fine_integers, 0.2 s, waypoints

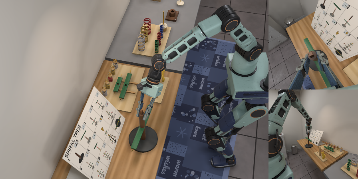R 586 340 1047, 29 44 -85, 83 -56 0, 26. Base. Camera 540 1231 2435, 5 -60 -80, -100 -2 -5
58645,34035,104686,-24665,-13169,-6961,2625,0,0,0

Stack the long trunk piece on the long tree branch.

58671,34047,104489,-24680,-13169,-6916,4125,4,8,0
